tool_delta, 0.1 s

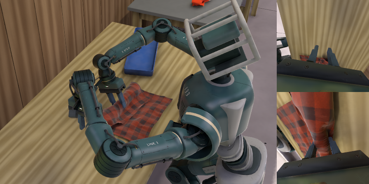R -62 1061 1255, 34 92 -20, -79 39 47, 39. L -161 928 969, -1 100 -1, -85 0 53, 30. Base. Camera 1093, 1 62 79, 100 -2 0

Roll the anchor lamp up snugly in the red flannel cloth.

R500497497480500500490 L500500500500500500500 B500500500
